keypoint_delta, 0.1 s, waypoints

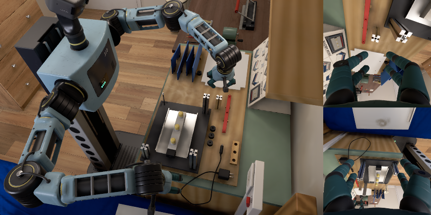R -69 786 297, 6 95 32, -98 0 18, 100, tips 18 -58 131, 19 58 131, -19 58 131, -19 -58 131. L 180 808 739, 1 94 34, -100 0 2, 38, tips 19 27 131, 19 -27 131, -19 -27 131, -19 27 131. Base. Camera 1793, -7 79 61, 100 9 0

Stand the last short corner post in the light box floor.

R500500500496500501505500499t500500500i500500500m500500500r500500500 L500565508524500509512500487t500501500i500500500m500500499r500499500 B501500500
